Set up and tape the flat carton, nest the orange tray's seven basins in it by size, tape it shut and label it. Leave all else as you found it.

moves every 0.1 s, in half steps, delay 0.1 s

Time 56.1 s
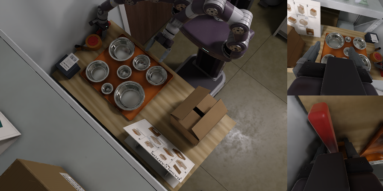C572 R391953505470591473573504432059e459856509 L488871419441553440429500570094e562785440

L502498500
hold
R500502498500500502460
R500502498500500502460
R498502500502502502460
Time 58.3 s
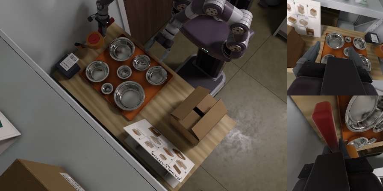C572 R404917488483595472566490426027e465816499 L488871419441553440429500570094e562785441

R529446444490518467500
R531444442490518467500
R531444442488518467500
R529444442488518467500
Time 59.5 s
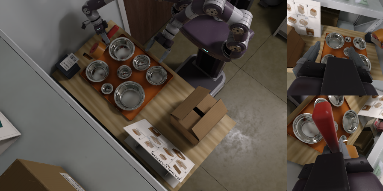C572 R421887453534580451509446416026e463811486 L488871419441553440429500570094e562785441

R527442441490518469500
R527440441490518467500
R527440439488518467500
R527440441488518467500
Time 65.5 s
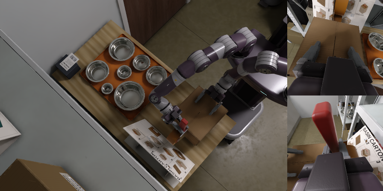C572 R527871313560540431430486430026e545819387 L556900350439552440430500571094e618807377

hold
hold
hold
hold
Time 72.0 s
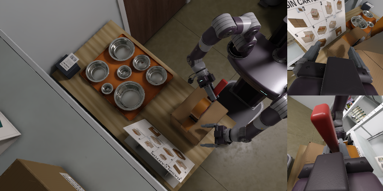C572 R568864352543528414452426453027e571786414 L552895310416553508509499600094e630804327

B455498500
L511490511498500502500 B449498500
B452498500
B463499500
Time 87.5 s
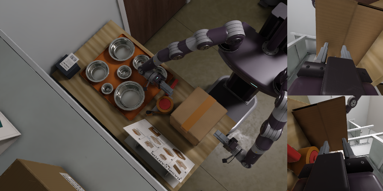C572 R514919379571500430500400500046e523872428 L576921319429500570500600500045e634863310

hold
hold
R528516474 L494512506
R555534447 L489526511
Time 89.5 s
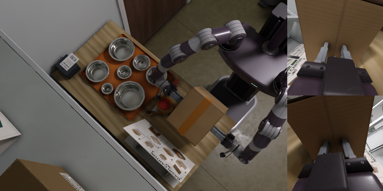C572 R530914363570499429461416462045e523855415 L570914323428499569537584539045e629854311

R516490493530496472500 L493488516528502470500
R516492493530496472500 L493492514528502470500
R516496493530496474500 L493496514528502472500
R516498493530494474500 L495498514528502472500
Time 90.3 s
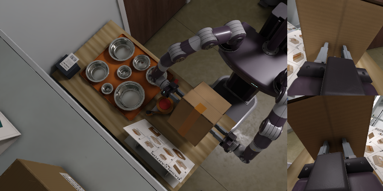C572 R531912363570500429435458436046e523853415 L571912324428499569563541566045e628850309

R518500493530494472500 L495498516528504472500
R518498493530494472500 L495498514530504472500
R518498493530496472500 L493498514530504472500
R516498493530496472500 L493498514530504472500
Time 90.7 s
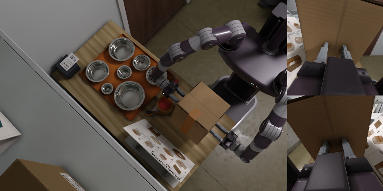C572 R531912363570500429429486431046e522852415 L571912324427500569568513572045e628850309

R516500493528494472500 L493498516528504474500
R516500493528494472500 L495498516528502474500
R518498493528494472500 L495498516530502474500
R518498493528494472500 L495498514530504474500
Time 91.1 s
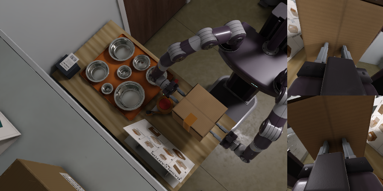C572 R531912363570501429429515431046e522852415 L571912324427501568568485572045e628849308

R518498493528494472500 L493498514530504474500
R518500493528494470500 L493496514530504474500
R518500493528494470500 L493496516530504474500
R518498493528496470500 L493498516530502474500
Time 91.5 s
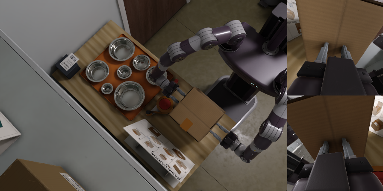C572 R531912364570501429435542437046e522852415 L572912324428501569562457566045e627848308

R518498493528496470500 L493498516532502474500
R518498493528494472500 L495498514531502476500
R518502493526494469500 L495498514531502476500
R518504493526494469500 L493502514530502474500
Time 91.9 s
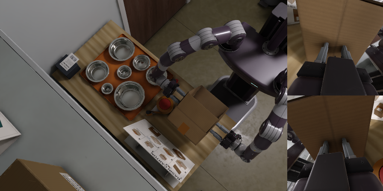C572 R531912364570502429446566448046e522851415 L572912325427501569551433555045e627848307

R518508493526496469500 L493506514530502474500
R516510493528496470500 L493508514532502474500
R516510493528496470500 L493508514531502476500
R516510493524496471500 L491508514529502478500
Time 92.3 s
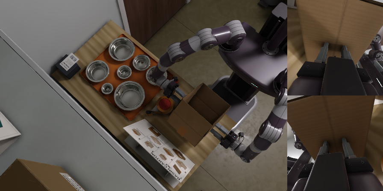C572 R532914364570502429461585464046e522853415 L572914325428502569535415539045e627850306

R518506493515496481500 L491504514521500487500
R516500493505496490500
L493496514504500502500
R519498491
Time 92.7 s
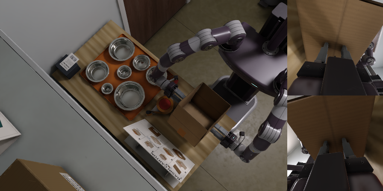C572 R532915364570502429470591473046e522854415 L572916325428501569527408530045e627851306

hold
R517504491505496490500 L491504512510500497500
R516516493515496479500 L491514512521500485500
R516526493524496471500 L491524514529500478500
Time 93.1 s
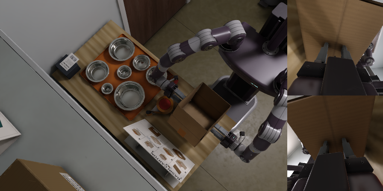C572 R532917364571502429475594478046e522856415 L572917325428501569522405524045e627853306

R518534493526496469500 L491530512531500476500
R519536491522498471500 L491534512527500478500
R519536491517498477500 L491536512521500483500
R516536493513498481500 L491536514517498487500
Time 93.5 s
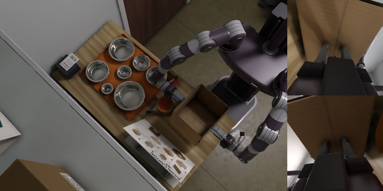C572 R532925364571502429492600495046e523864415 L572925325429502570505400507045e627860306

R516536493509496484500 L491534514515498491500
R510522499505498488500 L500520506510498495500
R499500510 L510500493
R485484521 L521484481
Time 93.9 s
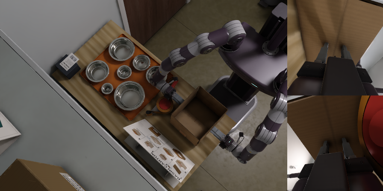C572 R532929365571501430500600500046e524871416 L573929325429501570499400501045e628865307

R474478531 L532480472
R476474527504506502500 L536478470494496498500
R483468519512520505500 L540476470484490493500
R489462517518530507500 L546474471479486489500
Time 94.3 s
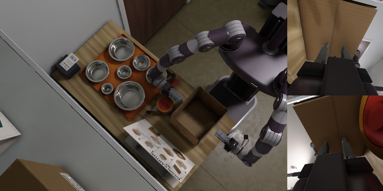C572 R526924369567504425499600504046e521863421 L580925318426506567497400505045e634858303

R493460520520534509500 L548474473475486487500
R493460520519534511500 L548474471475486487500
R491462518520532509500 L548474469475486487500
R489462517520532509500 L548474469475488487500
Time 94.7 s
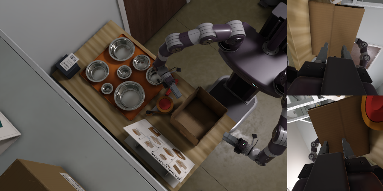C572 R524917373545519413495598518046e519841427 L589920312420524555486403522045e642841300

R489462519520532509500 L546474469475488487500
R491462522520532509500 L546476471475486487500
R489462521520532509500 L548474469475486485500
R491466520518532507500 L550474469475486485500
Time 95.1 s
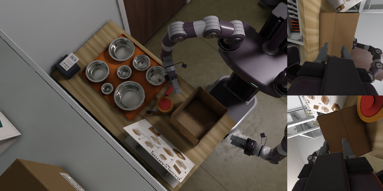C572 R522909377522533408495594533046e523823433 L599915305418541541474411536045e651826302

R491474518518532507500 L548474469475486487500
R493480514518532509500 L546474467475486487500
R493484512520532509500 L548472467475486487500
R493488512520534509500 L550472467475486485500
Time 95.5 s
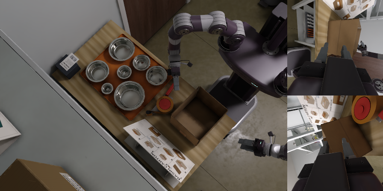C572 R520905381497546411499589546046e530811433 L609910299419554524461421548045e658813306

R493488514520534509500 L550472467475486485500
R495488516520534509500 L548472467475486487500
R495488516520532509500 L548474469477486487500
R495488518520534509500 L550472467475484487500
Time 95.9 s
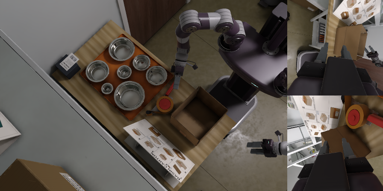C572 R519903383473556422506582557046e537802430 L619904292424565505449435556045e664803313

R493486518520534509500 L550472467475484487500
R493486518520534509500e538466464 L550470467475486487500
R495486518520534509500e536470460 L548472469477486487500e514468543
R495486520520534509500 L550470467475486485500
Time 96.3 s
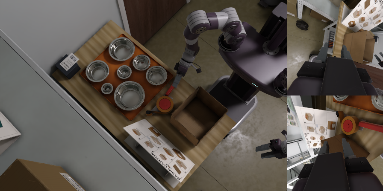C572 R517900387453564439516574565046e545795423 L629899284431570484437451560045e668795321

R495486520520534509500 L550470467475486485500
R495482522520534509500 L552468467475484487500
R497484522520534509500 L550470469475484487500
R493486514518530501500 L552468467475484487500
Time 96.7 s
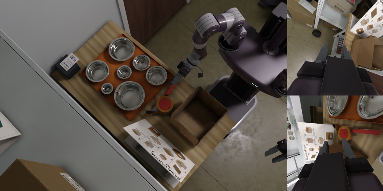C572 R517897391437567461528567569046e555790415 L640893277441572464426469560045e670790330

R488490505513524487500 L550468467475486487500
R482492495505518474500 L550468467475484487500
R482496491502514466500 L550466469475484487500
R482496491502510462500 L550466471475484487500
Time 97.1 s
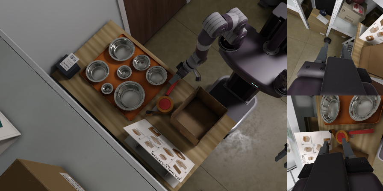C572 R514896390444579474548557567046e560783414 L650886270452569446418487555045e671787337

R482494491502510462500 L550466469475484487500
R486494493502508472500 L539474476481488489500
R494496500501504486500 L519488491
L506496498
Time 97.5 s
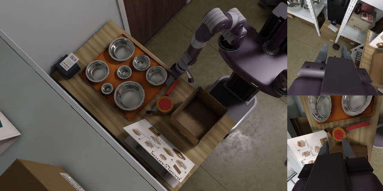C572 R511895389459588477561545565046e560781417 L658881266462564434413500550045e671787342

hold
hold
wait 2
R500500502 L498498502
hold
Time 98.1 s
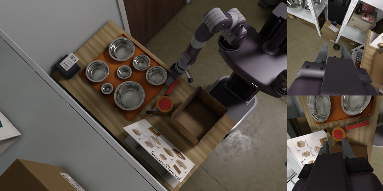C572 R511895389459588477561545565046e560781417 L658881265462564434413500550045e671787342

R500500502
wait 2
R500500502 L500500502
R500510502e500512500 L500510502e500508494
R502528502e500528500 L500526502e500524494
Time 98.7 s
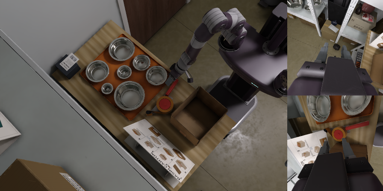C572 R511896389459588477561545565046e559782417 L657882265462564434413500550045e671788341

R502542502e496540498 L502542502e500538496
R500548502e492544496 L500548502e500544496
R500544502e494544498 L500544502e500542496
R500534502e504536502 L500532502e500536504
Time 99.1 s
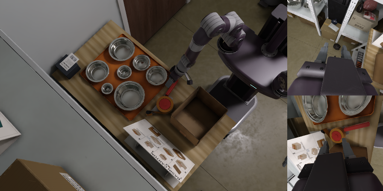C572 R511906389459588477561545565046e558791416 L657892265462564434413500550045e671796340

Re512522507 L502514502e497522510
R502502502 Le498510508
hold
hold
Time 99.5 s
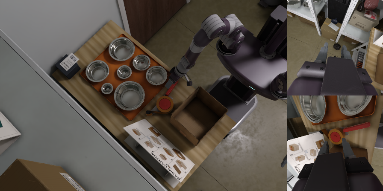C572 R511907389459588477561545565046e560794417 L658893265462564434413500550045e671799341

hold
hold
B501495500
B501485500
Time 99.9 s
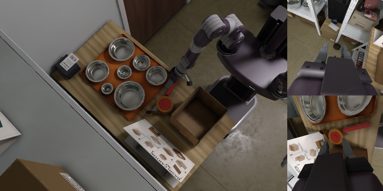C572 R511907389459588477561545565046e559794417 L657894265462564434413500550045e670799341

B502473500
B503463501
B505453501
B505444501
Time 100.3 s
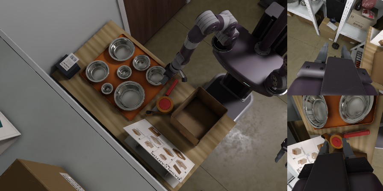C572 R500907398459588477561545565046e548794426 L646894275462564434413499550045e659799351

B505438501
B506433501
B506432501
B506431501
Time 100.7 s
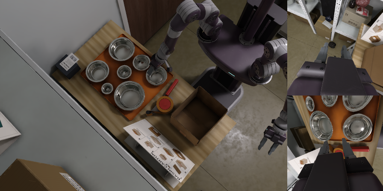C572 R479907415459588477561545565046e527794443 L626894292462564434413500549045e639799368

B506433501
B506436501
B505443501
B505450501
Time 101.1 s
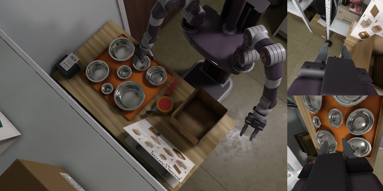C572 R458908432460588477561545565046e507794460 L605893310462564433413500549045e618799385

B504460500
B503471500
B501483500
hold
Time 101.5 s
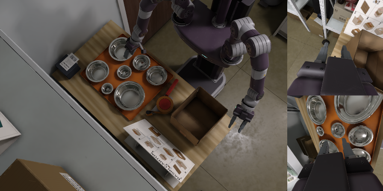C572 R447908440460589476561545565046e497794468 L595893318463564433413500549045e608799393

hold
hold
hold
hold
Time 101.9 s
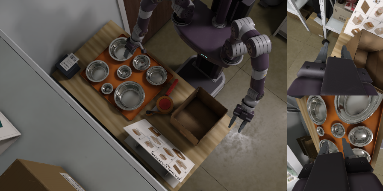C572 R448907440459588477561545565046e496794468 L596894317462564433413500549045e608799393

R514514467492500498497
R530528430486500495500
R539536408484500493500
R539538408484502493500
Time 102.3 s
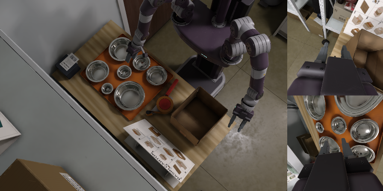C572 R453912428462588471562547562043e495798461 L595894318462564433413500549045e608799394

R539544412482504493500
R537548418482504491500
R535554420482506491500
R532558424482506491500
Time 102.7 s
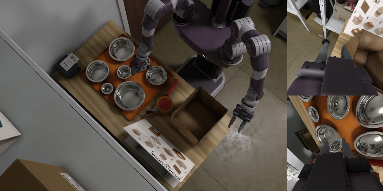C572 R460923410466586463568550554043e495807448 L595894318462564433413500549045e608799394

R534562426483508489500
R532558432485508489500
R520536457490504493500
R509512484
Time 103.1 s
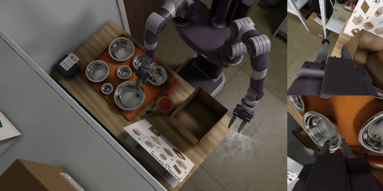C572 R466934397469585457573550546043e495819437 L595894317462564433413500549045e608799394

hold
R502496502498500500500
R500500500
R502520492
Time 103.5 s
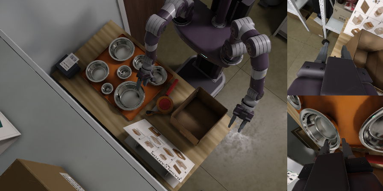C572 R466934397469585456573550546043e495819437 L596894318462564433413500549045e608799394

R505538484500498500500
R501546482
R491542481
R487538483
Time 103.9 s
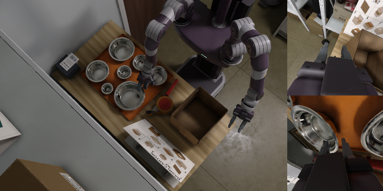C572 R466943392470585456573550547043e493828433 L595894317462564433413500549045e608799393

R487536483
R492524492
hold
R500498502
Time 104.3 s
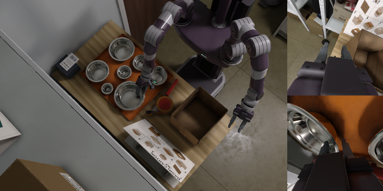C572 R464948390470585456573550547043e492833431 L595894317462564433413500549045e608799394

hold
R500498502498500500460
R500498504498500500460
R500498504500500500473
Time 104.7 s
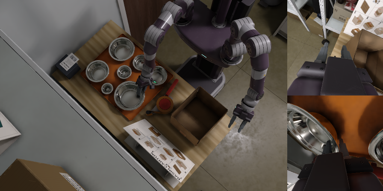C572 R464948390470584455573551546018e492833431 L596894318462564433413500549045e608799394

hold
R502496502
R502474502
R500444502
R500416502
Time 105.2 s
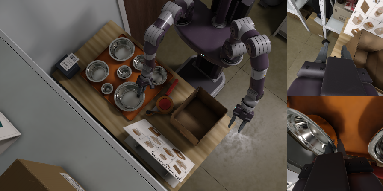C572 R464945390470584456573550546017e493828432 L595894317462564433413500549045e608799394

R500400502
R498388500500500500500
R500384500
R508384500500500498500
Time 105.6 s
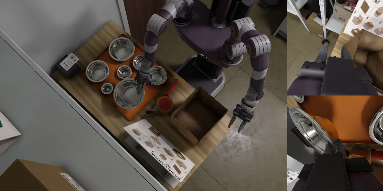C572 R464925390471585457574549547016e499811440 L596894318462564433413500549045e608799394

R518390501
R534394500498498500500
R550400495496496498500
R567410484496490498500
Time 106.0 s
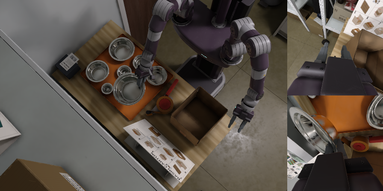C572 R470903390472586456574548547016e509796451 L595894317462564433413500549045e608799393

R582426475496486496500
R592438463496482496500
R599448458496480496500
R603456456498480498500
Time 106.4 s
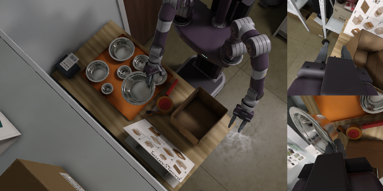C572 R486889385479586453570546554016e519789456 L596894318462564433413500549045e608799393

R605462458500482502500
R604472460500486506500
R606482460500486508500
R608490462498480506500
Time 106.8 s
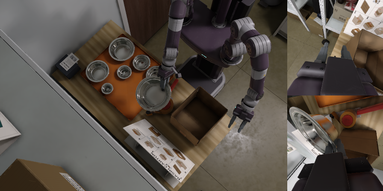C572 R507883376483586452563547562016e528789455 L596894317462564433413500549045e608799394

R610492460498476502500
R608494462498474500500
R608494462496474500500
R610496462496474500500
